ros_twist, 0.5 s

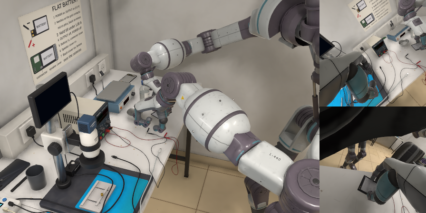R 510 -357 77, -1 0 -100, -47 88 0, 41, tips 21 30 152, 30 89 154, 6 93 154. L 646 -21 225, 0 -1 -100, -73 69 -1, 12, tips 24 -36 134, 26 -81 135, 9 -55 92. Base. Camera 842 832 872, -22 -82 -53, -97 26 0

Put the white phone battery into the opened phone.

right_twist: {linear: {x: -0.015, y: -0.009, z: 0.015}, angular: {x: 0.00, y: 0.01, z: -0.70}}
right_gripper: {position: 0.026}
right_thumb: {thumb_x: 0.000, thumb_y: 0.000, thumb_z: 0.000}
right_index: {index_x: 0.000, index_y: 0.000, index_z: 0.000}
right_middle: {middle_x: 0.000, middle_y: 0.000, middle_z: 0.000}
left_twist: {linear: {x: 0.000, y: 0.000, z: 0.000}, angular: {x: 0.00, y: 0.00, z: 0.00}}
left_gripper: {position: 0.012}
left_thumb: {thumb_x: 0.000, thumb_y: 0.000, thumb_z: 0.000}
left_index: {index_x: 0.000, index_y: 0.000, index_z: 0.000}
left_middle: {middle_x: 0.000, middle_y: 0.000, middle_z: 0.000}
cmd_vel: {linear: {x: 0.000, y: 0.000}, angular: {z: 0.000}}
